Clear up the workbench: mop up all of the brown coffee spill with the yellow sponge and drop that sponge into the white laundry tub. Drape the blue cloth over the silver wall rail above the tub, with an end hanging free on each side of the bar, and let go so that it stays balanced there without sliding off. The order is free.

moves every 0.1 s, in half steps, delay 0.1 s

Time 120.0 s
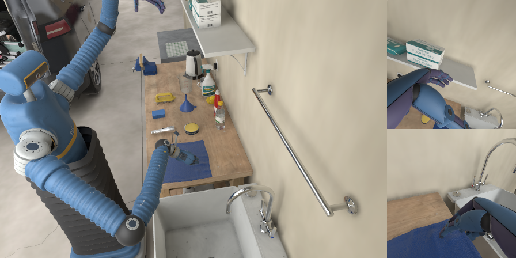C541 R487781514538579549579500439000t516529644i516538641m506537574r490536557e425738382 L444593574543553427421483441116t515527639i523389642m506389642r489388637e352646673

R494474501i506474480m500500496
Rt501528496i504479486r500501498
Rt501518498i503486491m500500496r500501497
Rt500508499i501494495r500501497
Rt500498500i500502500m500500497r500502498
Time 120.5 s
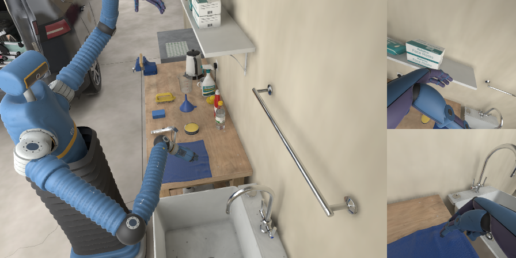C541 R486778515538579549579500439000t516530644i516541641m506538573r490537555e426738382 L444593574543553427421483441116t515527639i523389642m506389642r489388637e352646673

R499496498t499495500i499506501m500500498r500501500
Rt499481500i498523504m500499501r501498505
Rt499468498i498541502m500499504r501495511
Rt499468497i498543500m500496507r500496510
Rt499477497i501528498m500497507r500498507
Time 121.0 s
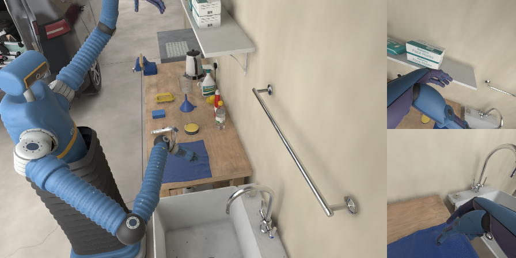C541 R487778515538579549579500439042t515501643i514581644m506536576r491532564e426738383 L444593574543553427421483441116t515527639i523389642m506389642r489389637e352646673

Rt500490498r500499506
Ri501502500m500500502
Rt500501500i500499500
hold
Ri500499500
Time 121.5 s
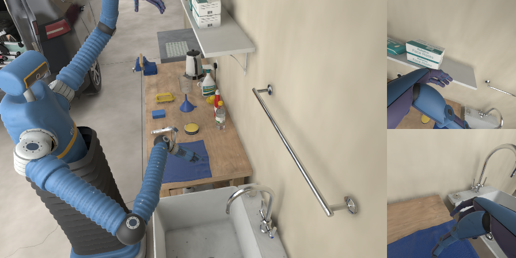C541 R487778515538579549579500439055t515492641i515591642m506534581r491531570e426738383 L444593574543553427421483441116t515527639i523389642m506389642r489389637e352646673

Ri500499500
hold
R501504493
R506516481t500501500i500499500
R513526471e489502483
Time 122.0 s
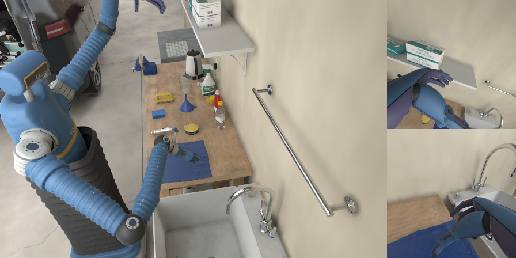C541 R487780514537579549579500439054t515493641i515590642m506534581r491531570e425738381 L444593574543553427421483441116t515527639i523389642m506389642r489388637e352646673

R517530467
R515530468
R513528471
R510518479
R504506489
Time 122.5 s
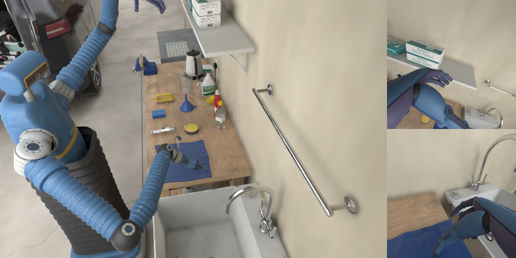C541 R491787507537579549579500439053t515494641i515589642m506534581r491531570e422739376 L444593574543553427421483441116t515527639i523389642m506389642r489388637e352646673

hold
R497496499
hold
hold
hold
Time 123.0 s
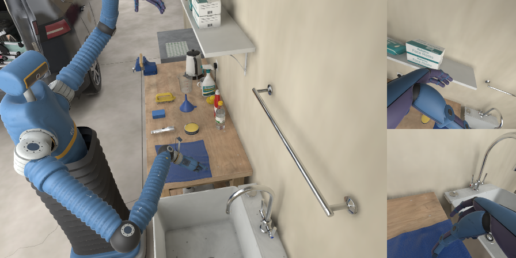C541 R491788506538579549579500439053t515494641i515589642m506534581r491531570e421740376 L444593574543553427421483441116t515527639i523389642m506389642r489388637e352646673

hold
R498496501
hold
hold
hold
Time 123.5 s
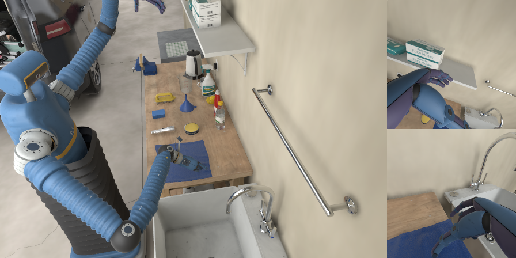C541 R491788507537579549579500439053t515494641i515589642m506534581r491531570e421740376 L444593574543553427421483441116t515527639i523389642m506389642r489388637e352646673

R502514504
R506534508e504514516
R508548512e504520521
R509548509e502522521
R505540506
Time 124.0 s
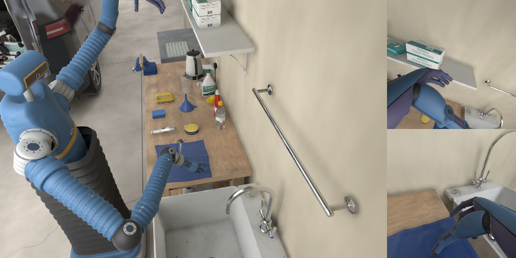C541 R493796509537579549579500439053t515494641i515589642m506534581r491531570e422743380 L444593574543553427421483441116t515527639i523389642m506389642r489389637e352646673

R501528502
R497522499
R498518496
R499510498
hold
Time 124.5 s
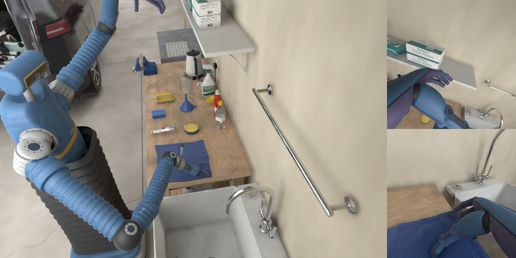C541 R494803510538579549579500439053t515494641i515589642m506534581r491531570e421746381 L444593574543553427421483441116t515527639i523389642m506389642r489389637e352646673

hold
hold
Rt500504501i500497500
Rt500505501i500495500
hold
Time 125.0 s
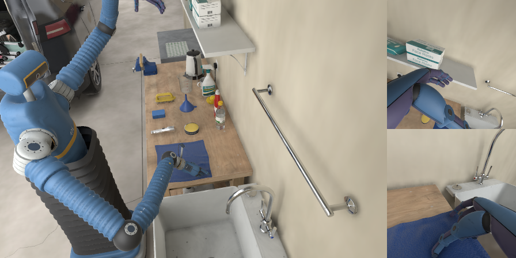C541 R494803510538579549579500439050t516496642i515588642m506534581r491531570e421746381 L444593574543553427421483441116t515527639i523389642m506389642r489389637e352646673

Rt499505501i500495500
Rt499505501i500495500
Rt499505501i500495500
Rt500505501i500495500
Ri500495500
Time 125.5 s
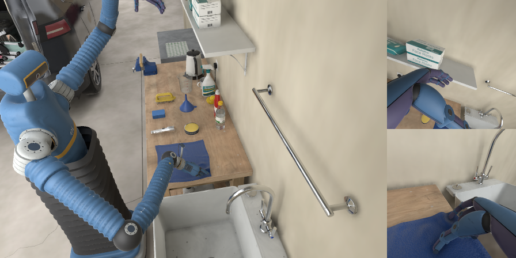C541 R494803510538579549579500439042t516500643i515581642m506534581r491531570e421746381 L444593574543553427421483441116t515527639i523389642m506389642r489389637e352646673

Rt499505501i500495500
Rt499505501i500495500
Ri500495500
Rt499505501i500495500
Ri500495500
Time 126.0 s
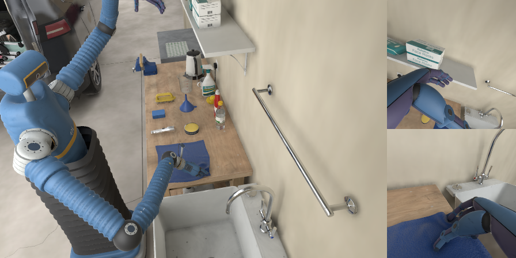C541 R494802510538579549579500439036t516503643i516574642m506534581r491531570e421746381 L444593574543553427421483441116t515527639i523389642m506389642r489388637e352646673

Ri500495500
Rt499504500i500495500
Rt499504500i500495500
Rt499505501i500495500
Rt498505501i499495500
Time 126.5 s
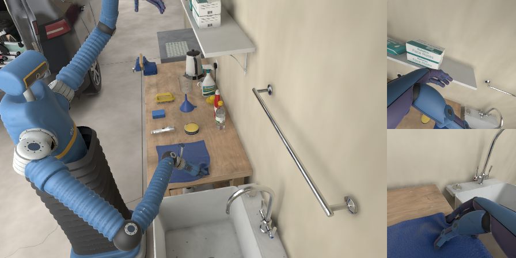C541 R494802510537579549579500439029t516506644i516567642m506534581r491531570e421746381 L444593574543553427421483441116t515527639i523389642m506389642r489389637e352646673

Ri499495500
Ri499495500
Rt499504500i500494500
Ri500494500
Rt499504500i500494500
